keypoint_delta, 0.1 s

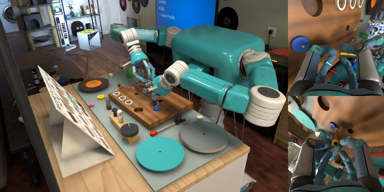R -11 439 926, 35 73 -59, 86 0 51, 28, tips 0 -21 123, 21 0 123, 0 21 123, -21 0 123. L 14 483 884, -38 68 63, -87 -50 2, 13, tips 0 19 122, 7 0 117, 0 -7 117, -20 0 122. Base. Camera 584, -3 49 87, 100 6 0

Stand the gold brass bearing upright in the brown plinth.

R504505493495501497503501501t500500500i500500500m500500500r500500500 L500500500511506499489493500t500489494i497500498m500503498r517500492 B500500500
